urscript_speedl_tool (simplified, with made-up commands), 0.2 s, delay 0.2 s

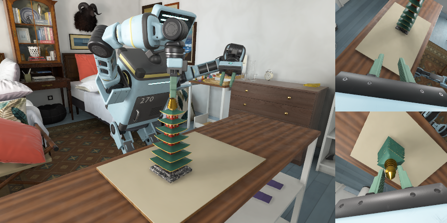R 21 152 730, -1 100 0, -2 0 100, 33. L 290 163 1028, -32 74 -59, -88 0 47, 37. Base. Camera 477, 1 29 96, 100 -2 0

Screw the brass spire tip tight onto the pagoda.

right: speedl(in_tool([0.003, -0.003, -0.003, 0.03, 0.00, -1.87]), a=5)
right: rq_move(179)
left: speedl(in_tool([0.000, 0.000, 0.000, 0.00, 0.00, 0.00]), a=5)
left: rq_move(170)
set_base([0.000, 0.000, 0.00])
